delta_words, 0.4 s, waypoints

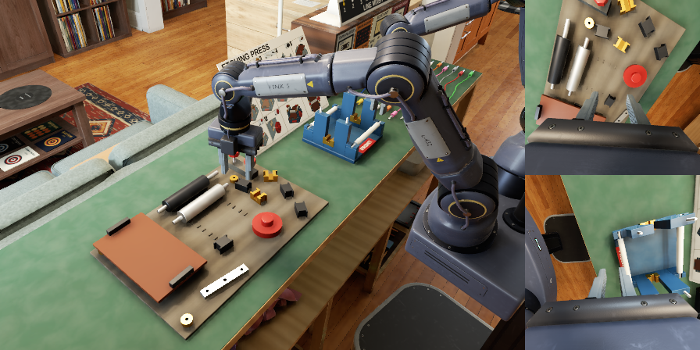R 340 596 1032, 0 100 0, -66 0 75, 22. L -53 595 738, 0 100 0, 94 0 -34, 50. Base. Camera 773, 1 64 77, 100 -1 0

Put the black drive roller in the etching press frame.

R right 0 tipaway 0 L right 0 tipaway 0 B472610401
